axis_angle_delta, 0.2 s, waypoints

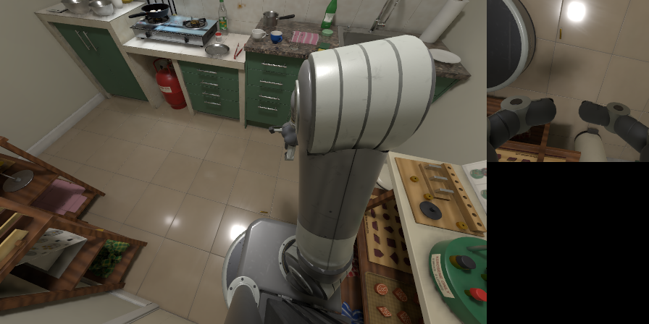R 497 79 853, 0 0 -100, 99 12 0, 22, tips 0 -24 158, 30 122 160, 0 21 160, -30 124 157. Base. Camera 8 173 1469, 53 12 -84, 23 -97 0

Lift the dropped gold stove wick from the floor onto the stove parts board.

position: 0.0 0.0 -2.1; gripper: 2.2; thumb: 0.0 0.0 0.0; index: 0.0 0.4 -0.4; middle: 0.0 0.0 0.0
